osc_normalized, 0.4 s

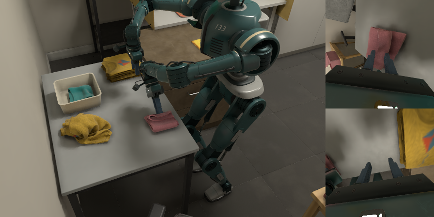R 403 -230 120, 0 -1 -100, 0 -100 1, 49. L 381 37 50, 1 68 -74, -1 -74 -68, 26. Base. Camera 745 963 988, -28 -68 -68, -92 38 0

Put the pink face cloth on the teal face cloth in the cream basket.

[0.000, 0.000, 0.000, 0.000, 0.000, 0.000, 0.12, 0.000, -0.015, 0.002, -0.033, -0.002, -0.001, 0.46, 0.000, 0.000, 0.000]
